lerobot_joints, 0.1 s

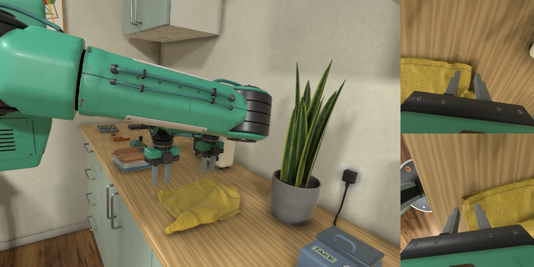R joints 81 11 -104 102 -102 76 2, 463 49 62, 0 0 -100, 100 3 0, 33. L joints 73 18 -87 70 76 -82 -35, 683 76 54, 0 0 -100, 100 4 0, 30. Torso joints 729. Camera 135 -647 436, 55 80 -25, 83 -55 8
{"right_j1.pos": 81.3, "right_j2.pos": 11.5, "right_j3.pos": -104.4, "right_j4.pos": 102.4, "right_j5.pos": -102.3, "right_j6.pos": 76.4, "right_j7.pos": 1.5, "right_grip.pos": 30, "left_j1.pos": 73.4, "left_j2.pos": 18.2, "left_j3.pos": -87.3, "left_j4.pos": 70.4, "left_j5.pos": 75.7, "left_j6.pos": -82.0, "left_j7.pos": -35.1, "left_grip.pos": 28, "t1.pos": 728.8}

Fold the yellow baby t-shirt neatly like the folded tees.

{"right_j1.pos": 80.3, "right_j2.pos": 11.7, "right_j3.pos": -105.1, "right_j4.pos": 102.1, "right_j5.pos": -103.3, "right_j6.pos": 75.4, "right_j7.pos": 1.4, "right_grip.pos": 30, "left_j1.pos": 72.5, "left_j2.pos": 17.5, "left_j3.pos": -87.6, "left_j4.pos": 69.5, "left_j5.pos": 75.0, "left_j6.pos": -81.1, "left_j7.pos": -35.1, "left_grip.pos": 28, "t1.pos": 728.8}
